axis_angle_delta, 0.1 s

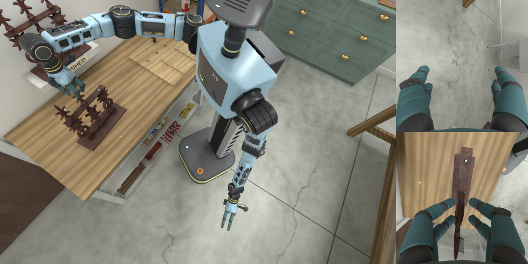R 612 -262 1155, -1 0 -100, -67 74 0, 23, tips 18 -20 131, 19 20 131, -19 20 131, -19 -20 131. L 196 517 618, 41 59 -70, 69 30 66, 112, tips 19 66 131, 19 -66 131, -19 -66 131, -19 66 131. Base. Camera 431 394 1827, -26 -34 -90, -88 48 7

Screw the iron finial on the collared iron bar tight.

right position: 0.0 0.0 -0.4; rotation: -0.04 -0.32 -0.95 0.1; gripper: 2.4; thumb: 0.0 0.0 0.0; index: 0.0 0.1 0.0; middle: 0.0 0.0 0.0; ring: 0.0 0.0 0.0
left position: 0.0 0.0 0.0; ring: 0.0 0.0 0.0
base: 0.0 0.0 0.0
